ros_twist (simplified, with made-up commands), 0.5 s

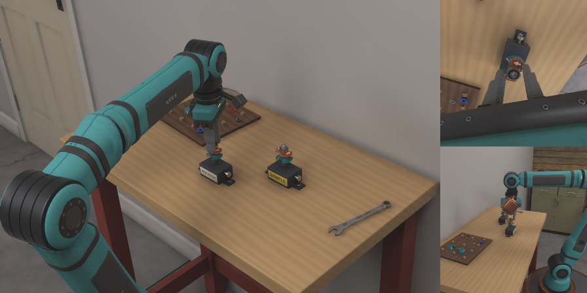R 366 146 99, 0 0 -100, -80 -60 0, 29. Camera -361 -1001 957, 46 71 -54, 81 -59 -8

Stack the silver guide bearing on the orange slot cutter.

twist: {linear: {x: 0.000, y: 0.000, z: 0.019}, angular: {x: 0.00, y: 0.00, z: 0.00}}
gripper: {position: 0.029}
